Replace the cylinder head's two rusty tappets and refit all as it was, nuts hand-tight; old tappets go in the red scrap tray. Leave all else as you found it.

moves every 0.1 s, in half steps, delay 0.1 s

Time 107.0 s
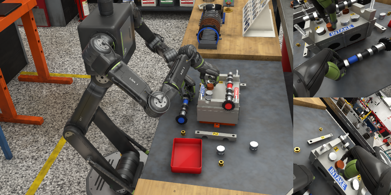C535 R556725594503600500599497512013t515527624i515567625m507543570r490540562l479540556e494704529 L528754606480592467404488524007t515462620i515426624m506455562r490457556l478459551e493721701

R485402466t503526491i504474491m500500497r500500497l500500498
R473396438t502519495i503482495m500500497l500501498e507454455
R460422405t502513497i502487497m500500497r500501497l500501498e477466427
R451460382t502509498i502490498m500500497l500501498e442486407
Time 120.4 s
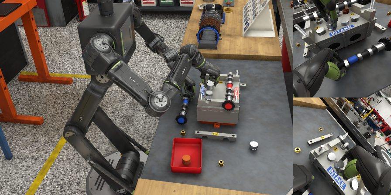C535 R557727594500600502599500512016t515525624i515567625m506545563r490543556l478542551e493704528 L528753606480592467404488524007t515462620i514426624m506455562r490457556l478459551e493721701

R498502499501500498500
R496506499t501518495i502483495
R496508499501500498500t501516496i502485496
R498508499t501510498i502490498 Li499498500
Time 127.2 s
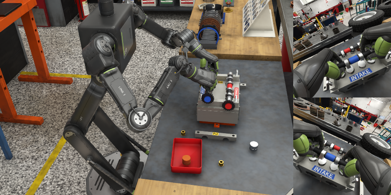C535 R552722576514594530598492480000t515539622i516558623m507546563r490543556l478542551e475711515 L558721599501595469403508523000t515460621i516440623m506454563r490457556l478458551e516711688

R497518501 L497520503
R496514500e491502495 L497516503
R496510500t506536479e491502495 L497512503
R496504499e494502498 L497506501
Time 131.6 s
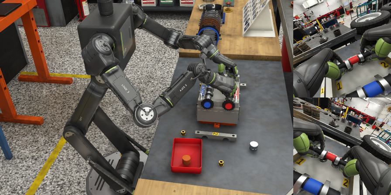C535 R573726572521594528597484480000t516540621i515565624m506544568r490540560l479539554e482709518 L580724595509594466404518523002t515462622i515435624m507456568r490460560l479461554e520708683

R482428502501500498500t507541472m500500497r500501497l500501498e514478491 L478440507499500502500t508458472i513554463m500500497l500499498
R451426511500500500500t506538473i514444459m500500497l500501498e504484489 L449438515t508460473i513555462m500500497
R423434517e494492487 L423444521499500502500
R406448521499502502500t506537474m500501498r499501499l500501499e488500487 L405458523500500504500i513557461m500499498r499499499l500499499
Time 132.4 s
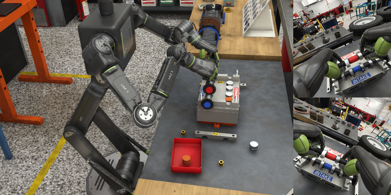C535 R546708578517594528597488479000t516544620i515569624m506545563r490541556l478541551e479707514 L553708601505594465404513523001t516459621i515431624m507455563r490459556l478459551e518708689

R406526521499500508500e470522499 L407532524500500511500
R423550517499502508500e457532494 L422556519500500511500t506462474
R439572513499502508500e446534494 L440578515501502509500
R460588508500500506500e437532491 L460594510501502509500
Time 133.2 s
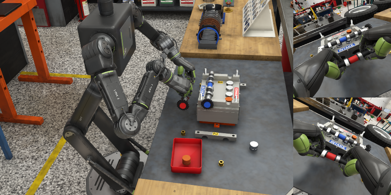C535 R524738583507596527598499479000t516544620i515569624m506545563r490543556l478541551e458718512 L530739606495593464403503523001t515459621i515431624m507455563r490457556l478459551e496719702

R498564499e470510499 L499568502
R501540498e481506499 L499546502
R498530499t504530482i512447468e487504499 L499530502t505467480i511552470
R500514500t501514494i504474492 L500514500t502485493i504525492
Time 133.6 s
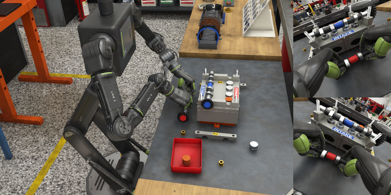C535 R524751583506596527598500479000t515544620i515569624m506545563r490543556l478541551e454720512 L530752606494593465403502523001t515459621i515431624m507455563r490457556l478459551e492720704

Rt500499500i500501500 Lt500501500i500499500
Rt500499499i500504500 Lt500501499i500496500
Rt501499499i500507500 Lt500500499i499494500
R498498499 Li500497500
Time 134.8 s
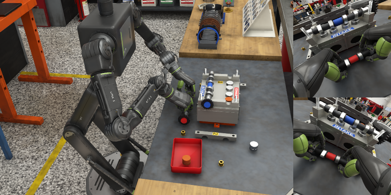C535 R524753583507596527598499479006t516539621i515575624m506545563r490543556l478541551e453720512 L531754606494593465403502523017t515475624i515429625m507456572r490459561l478460556e492720704

R497478501 Lr500500502
R499450502 Li500502500r500500502l500500501
R502414501496498500500 Li500501500r500500502
R507384498487494499500t500488501i500504500m500499503r500499502l500499502e576476508
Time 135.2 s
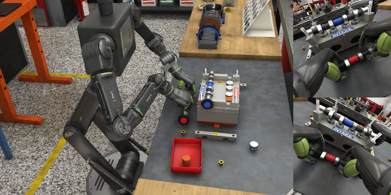C535 R524746583506596526598499479006t516539621i515575624m506545563r490543556l478541551e458719513 L531754606494593465403502523018t515476624i515429625m507456573r490459563l478460558e492720704

R523368496478488500500t499483503i500503501m500499506r500497503l500499504e610460515
R545370490470484501500t499484503i500500501m500500507r500499505l500499503e628440524
R574394480461480502500t499490502m500500506r500499503l501499505
R603422472452478501500t500495501m500500505r500500502l501499504 Li500502500
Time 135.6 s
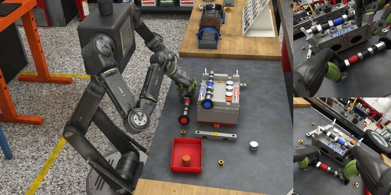C535 R531720580505599509599496489023t515522624i515577625m506544569r490541560l478540555e482707517 L531754606494593465403502523018t515476624i515429625m507456573r490459564l478461558e492720704

R621456466452476501500t500497500m500500504r500500502l501499504
R627484461457478500500r500500502
R624510458466482500500r500500502
R614530461475486499500r500500502 Li500501499
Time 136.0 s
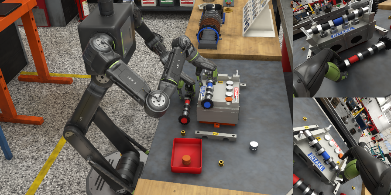C535 R557713572505597477600497507026t515519624i515576625m506544574r490541563l479539559e496694520 L531754606494593465403502523018t515476624i515430626m507456573r490459564l478461558e492720704

R580542471484492498500r500500502e512490509
R543546483493496497500r500500502e502502505
R516532493497498497500 Li500501500
R501514498
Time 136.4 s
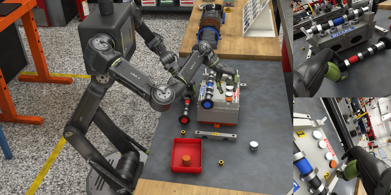C535 R573721566506594467599498513026t515518624i515576625m506544574r490541565l479539559e497693522 L531754606494593465403502523018t515476624i515430625m507456573r490459564l478461558e492720704

hold
hold
R500516500
R500530500502498501500
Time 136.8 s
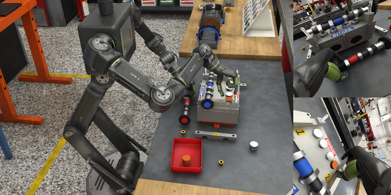C535 R573722566507594467599497513026t515518624i515576625m506544574r490541565l479539559e497694522 L531754606494593465403502523018t515476624i515430625m507456573r490459564l478461558e492720704

R498532499
R498526499t500504500i500495500
R498518499
R497510501t500504500i500494500
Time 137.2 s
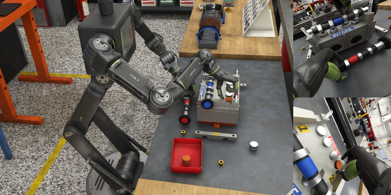C535 R573729566507594468599497513023t515520624i515573625m506544574r490541565l479539559e495696522 L531754606494593465403502523018t515476624i515430625m507456573r490459564l478461558e492720704

Rt500504500i500495500
R496504499
Rt501504500i500499500
Ri501494499
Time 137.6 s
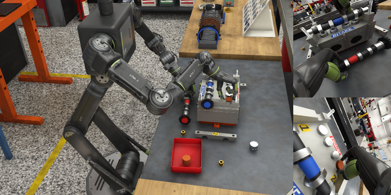C535 R573730567507594468599497514019t513523624i515569626m506544574r490541565l479539559e495696522 L530754606494593465403502523018t515476624i515430625m507456573r490459564l478461558e492720704

R498500499t503517496i503481495m500500498r500500499l500500498
R498488499t504529490i505470488m500500497r500500497
R496470499t504530489i505469487m500500497l501500497
R493444495t503523493i502476491m500500497r500500497 Li500499500
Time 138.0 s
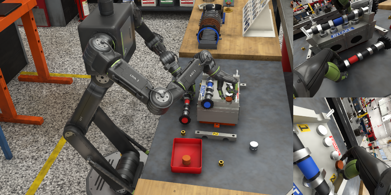C535 R573727566507594468599498513014t513526624i518567625m507544571r490541563l479539557e496696522 L531754606494593465403502523018t515476624i515431625m507456573r490459564l478461558e492720704

R487426490t503515496i499483495m500500497r500500497l501501497 Lm500500501r500501501l501500501
R466418467501498498500t503509498i500490497m500500497 Lt500501500
R441422443500496500500t503508498i501492498m500500497r500500497l500500498e470468435 Lr500500501
R419450417500494500500m500500497l500500498 Lr500500501
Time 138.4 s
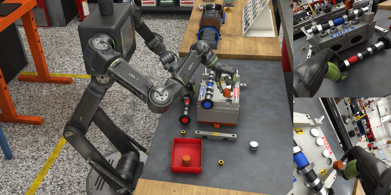C535 R566712560508594468599497515016t515524624i515567625m507544567r490541560l479540554e494690514 L531754606494593465403502523019t515477624i515429625m507456574r490460565l479461559e492720704

R407482403500494500500t501509498m500500497r500501497l500500498
R400508399499492502500t500514497i502487496m500500497l500501498
R399520401499490502500t501522494i503479493m500501498
R400528403502490501500t502526492i504475491r499501499l500501499
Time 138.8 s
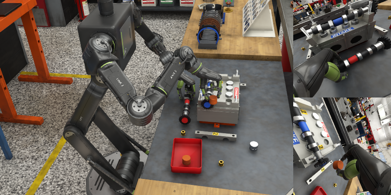C535 R546711539510594468598496521016t515524624i515566625m507544564r490541557l479540552e470688494 L530754606494593465403502523019t515477624i515429625m507456574r490460566l479461559e492720704

R404534405502490501500t502528491i504474490m500501499l500501499
R408546411499492502500t503528491r500501499
R414562417499494502500t503527492i504475491r500501499
R431582434500496500500t503524493i504477492
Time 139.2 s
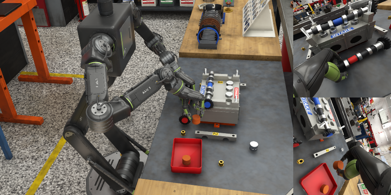C535 R527722519512594469596497527016t514525624i515566625m507545563r490542556l478541551e437676482 L530754606494593465403502523019t515477624i515429625m507456574r490460566l479461559e492720704

R452592453500496500500t502520494i503481494
R473580475t502516496i503484496
R488556491500498500500t501513497i502487497
R496528500t501511497i502489497
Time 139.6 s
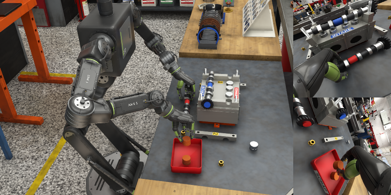C535 R520739512513594470596497529016t514524624i515567625m507545563r490543556l478541551e429672481 L530754606494593465403502523019t515477624i515429625m507456574r490460566l479461559e492720704

Rt501509498i501490497
Rt501507499i501492498
Rt501511498i501490498
Rt502518495i503484495m500500501
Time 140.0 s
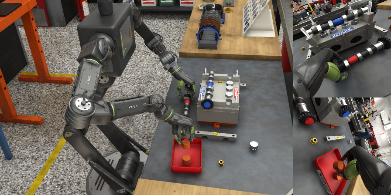C535 R520740512513594470596497529017t514523624i515567625m507545563r490543556l478541551e429673481 L530754606494593465403502523019t515477624i515429625m507456574r490460566l479461559e492720704

Rt502521494i503481494
R501496503t502519495i503482494
Rm500500499
Ri502482495
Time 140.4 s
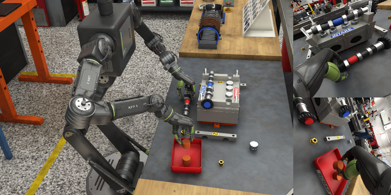C535 R520740512513594470596497529016t514524624i516566625m507545563r490543556l478541551e429673481 L530754606494593465403502523019t515477624i515429625m507456574r490460566l479461559e492720704

hold
Rt502519495
Rt502517496i502483495
R500506504502500501500t501513497i501487496
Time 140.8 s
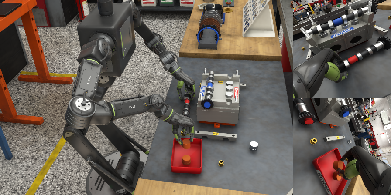C535 R520740512513594470596497529016t514524624i516566626m507545562r490543556l478541551e429673481 L530754606494593465403502523019t515477624i515429625m507456574r490460566l479461559e492720704

R503522503504500501500t501511498i501489497
R503534503506500502500t501509499i501491498
R500534500
R499528502t501509498i501492498e508508501
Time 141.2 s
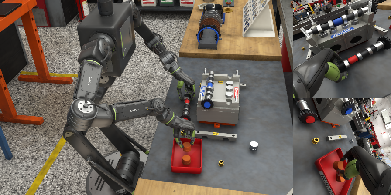C535 R521747512511596473596497529017t514524625i515567626m507545562r490543556l478541551e430677482 L531754606494593465403502523019t515477624i515429625m507456574r490460566l479461559e492720704

R499520504t501507499i501494499m500500501r500500501l500500501e506506500
R499510502t500503499i500497499r500500501
R497504501t500500501i500499500m500500499r500500499l500500499
R497504501t500498500i500502500m500500499r500500499l500500499
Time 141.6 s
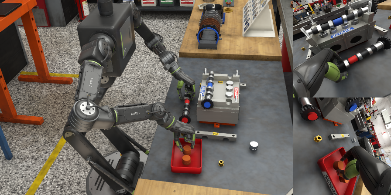C535 R521750513512595473596497529018t514523625i515568626m507545563r490543557l478541551e431678482 L530754606494593465403502523019t515477624i515429625m507456574r490460566l479461559e492720704

Rt500496500i500504500
Rt500495500i500506500m500499503r500499502l500500501
Rt501498500m500499506r500499504l501499503
Ri500502500m500500507r500497505l501498506
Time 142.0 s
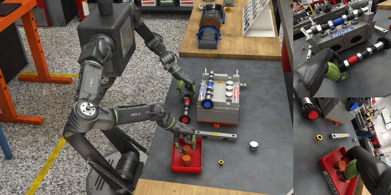C535 R521750512511595473596497529025t514519625i515573626m507544565r490542558l478541552e431678482 L530754606494593465403502523019t515477624i515429625m507456574r490460566l479461559e492720704

R501486503t501501500m500500506r500499506l501499504
R503468503m500500506
R525456503498502499500r500501503l500500502
R559458502r500500502
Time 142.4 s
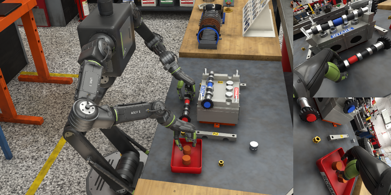C535 R523745513512595472596497529024t515520625i515573626m507544573r490541563l478540556e432677482 L530754606494593465403502523019t515477624i515429625m507456574r490460566l479461559e492720704

R591470503497504501500t500498500i500502500r500500502
R614480504498508499500m499500501r500500502l500500502
R624488506498510499500
R627492504496512499500
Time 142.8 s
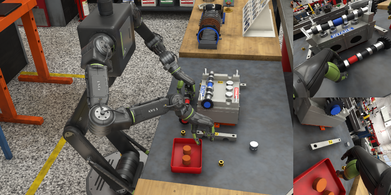C535 R546741513510595471597497524027t514518625i515575626m506544574r490541566l478540559e450689487 L531754606494593465403502523019t515477624i515429625m507456574r490460566l479461559e492720704

R627494504496512499500
R626496506496512499500l501499501e615520558
R623500505496510499500e611506563
R617502503496508499500
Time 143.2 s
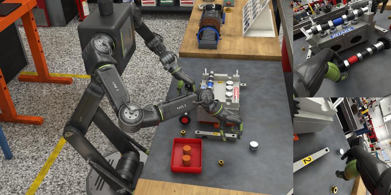C535 R574741514507595468599498516027t514518625i515575626m506544574r490541566l479539560e475694500 L531754606494593465403502523019t515477624i515429625m507456574r490460566l479461559e492720704

R595508503
R566512502497502497500
R535510499
hold
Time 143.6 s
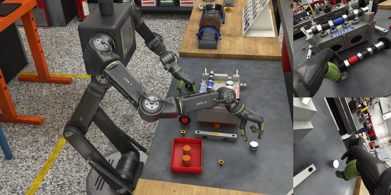C535 R589743514506594467599498514027t514518625i515576626m506544574r490541566l479539560e488693510 L531754606494593465403502523019t515477624i515429625m507456574r490460566l479461559e492720704

R499500497
hold
hold
R497500501
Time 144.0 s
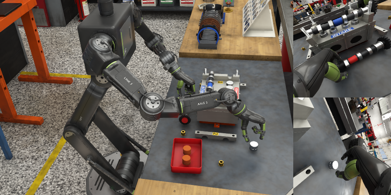C535 R590743514507594467599497514027t514518625i515576626m506544574r490541566l479539560e488694511 L530754606494593465403502523019t515477624i515429625m507456574r490460566l479461559e492720704

hold
R496500500
hold
hold
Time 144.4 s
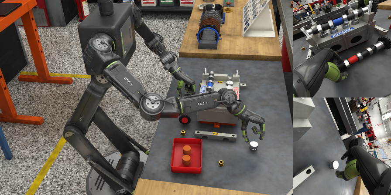C535 R589744514507594467599497514027t514518625i515576626m506544574r490541566l479539560e488694510 L531754606494593465403502523019t515477624i515429625m507456574r490460566l479461559e492720704

hold
R500512500500502500500
R501524498
R500528500
R499522502t501506500i500494500
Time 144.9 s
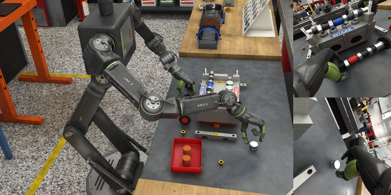C535 R590748513507594467599497513027t514518625i515576626m506544574r490541566l479539560e488695512 L531754606494593465403502523019t515477624i515429625m507456574r490460566l479461559e492720704

R497518501
R497512501t500506500i500494500
Rt500502499i500497499
Rt501513497i502486497m500500499r500500499l500500498
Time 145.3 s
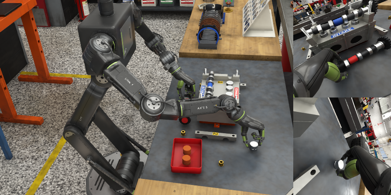C535 R590751514507594467599497513018t515524625i515570626m506544574r490541566l479539560e488696513 L531754606494593465403502523019t515477624i515429625m507456574r490460566l479461559e492720704

Rt502524493i503475492m500500497r500500497
Rt503535487i505466486l501500497
Rt504537485i506465484m500500497r500500497
Rt503533487i505469487m500500497r500500497l501501497
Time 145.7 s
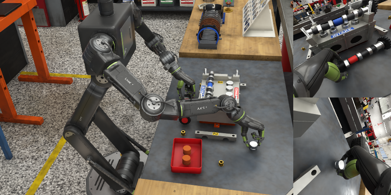C535 R590752514507594467599497513014t515526624i516567625m506544571r490540564l479539557e488696513 L531754606494593465403502523019t515477624i515429625m507456574r490460566l479461559e492720704

Rt503528490i504474490m500500497r500500497
R498494499t502522493i502479493m500500497r500500497l500500498
Rt502516496i500484495m500500497r500500497l500500498
Rt502512497i499488497m500500497l500500498
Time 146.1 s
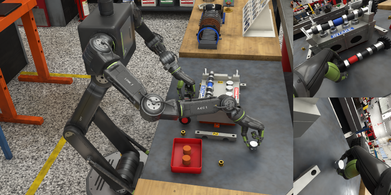C535 R590751514507594467599497513014t514526624i516567625m506544568r490540560l479539554e488696513 L531754606494593465403502523019t515477624i515429625m507456574r490460566l479461559e492720704

R499496502t502509498i501491498m500500497r500501497l500501498
Rt501507499i501494499m500500497
R497484501t501505499i501495499m500501499r499502499l500501499
R497462503t500506499i501494499m500500501r499501501l500501500
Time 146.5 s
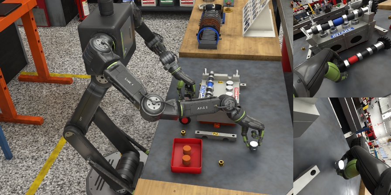C535 R590751514507594467599497513016t516525625i515568625m506544564r490541557l479540552e488696513 L531754606494593465403502523019t515477624i515429625m507456574r490460566l479461559e492720704

R496428509
R493398519t500509498i501491498
R488378536502500501500m500501499r500501499e508458480
R480380557t500510498l500500499e513460488
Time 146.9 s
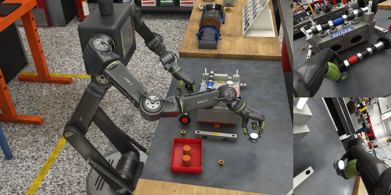C535 R589734516507594467599497513016t516525624i515568625m506544565r490542558l478541552e488690508 L531754606494593465403502523019t515477624i515429625m507456574r490460566l479461559e492720704

R475392580r500501498e519468501
R470406598e523474511
R465422611501502503500
R464436619
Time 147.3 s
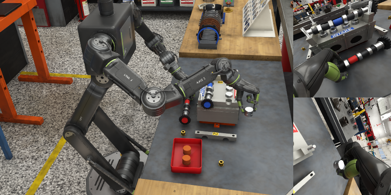C535 R583713534507594468599497513016t515525624i515568625m506545564r490543556l478541551e493684510 L531754606494593465403502523019t515477624i515429625m507456574r490460566l479461559e492720704

R464460621
R464492619
R468532599502500501500
R477570570
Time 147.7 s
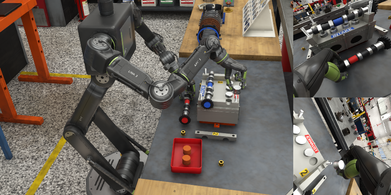C535 R576707559506595468599498512016t515525624i515568625m506545564r490543556l478541551e499686519 L531754606494593465403502523019t515477624i515429625m507456574r490460566l479461559e492720704

R485582539
R492568516
R496542505e493514502
hold
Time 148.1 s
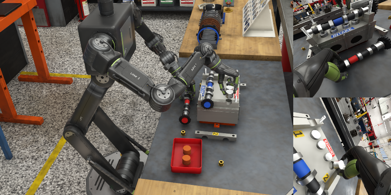C535 R573723566505595469599498512016t515525624i515568625m506545564r490543556l478541551e497694522 L531754606494593465403502523019t515477624i515429625m507456574r490460566l479461559e492720704

hold
R498496499
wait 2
Rt500508498
R498498499
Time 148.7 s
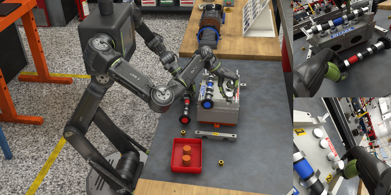C535 R573724566505595469599498512016t515525624i515568625m506545564r490543556l478541551e497693522 L531754606494593465403502523019t515477624i515429625m507456574r490460566l479461559e492720704

hold
Rt500510498i501490498
Rt500512497i501488497m500500499l500501500
hold
R498498499t500511498i501489497
R496502499t500510498i502490498
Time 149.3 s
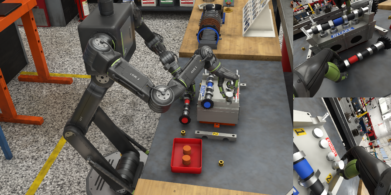C535 R573724566505595469599498512016t515525624i515568625m506545563r490543556l478542551e497693522 L531754606494593465403502523019t515477624i515429625m507456574r490460566l479461559e492720704

R496508499499500502500t500509498
R496508499i502491498
R497506501t501508498i501492498
R498504499t501507499m500500501r500500501l501499501
